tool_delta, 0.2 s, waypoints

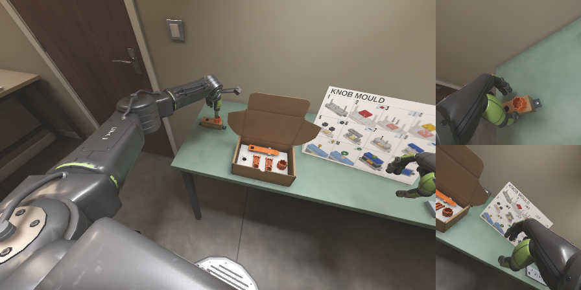R 451 364 203, 5 98 18, 27 -19 95, 44, tips 15 17 125, 24 76 126, 7 76 126, -10 41 66, -21 39 59. L -7 502 672, -1 100 -1, -3 -1 -100, 48, tips 15 -15 124, 24 -78 126, 6 -78 125, -10 -40 66, -22 -39 59. Base. Head 24 48. Camera 1423, 0 75 67, 100 0 0

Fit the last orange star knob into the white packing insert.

R500500500501500500500t500500500i500500500r500500500l500500500 L502500503501500500501t500501500i500500500r500501499l501499499 B500500501 E500500
